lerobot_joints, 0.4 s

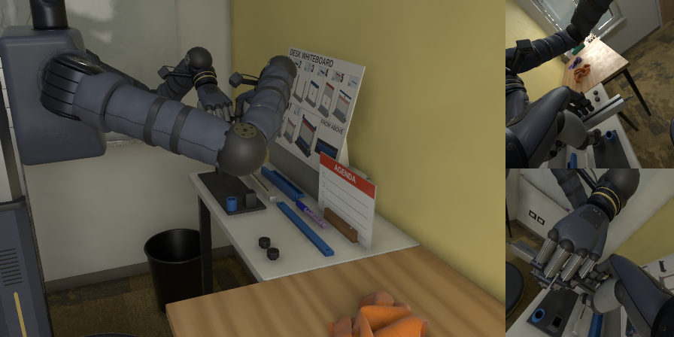R joints 67 39 -60 100 107 -73 -38, 474 -59 210, -10 16 -98, -5 99 17, 15, tips 15 30 124, 21 60 126, 4 60 125, -13 60 122, -28 56 109. L joints 53 21 -51 118 76 -78 -11, 389 -59 204, -1 -18 -98, 0 98 -18, 36, tips 15 -21 124, 21 -72 125, 4 -72 125, -12 -73 122, -28 -74 109. Torso joints 687. Camera 19 -1165 571, 37 85 -36, 92 -40 0
{"right_j1.pos": 67.5, "right_j2.pos": 39.0, "right_j3.pos": -59.9, "right_j4.pos": 99.5, "right_j5.pos": 107.3, "right_j6.pos": -73.4, "right_j7.pos": -37.5, "right_grip.pos": 15, "right_thumb_x.pos": 15.3, "right_thumb_y.pos": 30.5, "right_thumb_z.pos": 124.2, "right_index_x.pos": 21.4, "right_index_y.pos": 60.1, "right_index_z.pos": 125.8, "right_middle_x.pos": 4.4, "right_middle_y.pos": 60.1, "right_middle_z.pos": 125.3, "right_ring_x.pos": -12.7, "right_ring_y.pos": 59.5, "right_ring_z.pos": 121.6, "right_little_x.pos": -27.9, "right_little_y.pos": 56.4, "right_little_z.pos": 109.2, "left_j1.pos": 53.2, "left_j2.pos": 21.2, "left_j3.pos": -50.8, "left_j4.pos": 117.8, "left_j5.pos": 75.9, "left_j6.pos": -77.6, "left_j7.pos": -10.5, "left_grip.pos": 37, "left_thumb_x.pos": 15.1, "left_thumb_y.pos": -21.4, "left_thumb_z.pos": 124.2, "left_index_x.pos": 21.0, "left_index_y.pos": -71.9, "left_index_z.pos": 125.1, "left_middle_x.pos": 4.1, "left_middle_y.pos": -72.1, "left_middle_z.pos": 125.1, "left_ring_x.pos": -12.5, "left_ring_y.pos": -72.8, "left_ring_z.pos": 121.6, "left_little_x.pos": -27.5, "left_little_y.pos": -74.4, "left_little_z.pos": 109.1, "t1.pos": 687.4}

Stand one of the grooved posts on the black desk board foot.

{"right_j1.pos": 67.5, "right_j2.pos": 39.0, "right_j3.pos": -59.9, "right_j4.pos": 99.5, "right_j5.pos": 107.4, "right_j6.pos": -73.5, "right_j7.pos": -37.5, "right_grip.pos": 0, "right_thumb_x.pos": 16.6, "right_thumb_y.pos": 58.4, "right_thumb_z.pos": 113.3, "right_index_x.pos": 20.2, "right_index_y.pos": 44.4, "right_index_z.pos": 119.6, "right_middle_x.pos": 4.6, "right_middle_y.pos": 54.9, "right_middle_z.pos": 123.5, "right_ring_x.pos": -12.7, "right_ring_y.pos": 56.1, "right_ring_z.pos": 120.6, "right_little_x.pos": -27.9, "right_little_y.pos": 56.4, "right_little_z.pos": 109.3, "left_j1.pos": 53.1, "left_j2.pos": 21.1, "left_j3.pos": -50.9, "left_j4.pos": 117.8, "left_j5.pos": 75.7, "left_j6.pos": -77.5, "left_j7.pos": -10.6, "left_grip.pos": 28, "left_thumb_x.pos": 15.1, "left_thumb_y.pos": -26.4, "left_thumb_z.pos": 124.2, "left_index_x.pos": 21.0, "left_index_y.pos": -67.9, "left_index_z.pos": 125.1, "left_middle_x.pos": 4.1, "left_middle_y.pos": -67.1, "left_middle_z.pos": 125.1, "left_ring_x.pos": -12.5, "left_ring_y.pos": -67.8, "left_ring_z.pos": 121.7, "left_little_x.pos": -27.5, "left_little_y.pos": -69.4, "left_little_z.pos": 109.1, "t1.pos": 687.5}
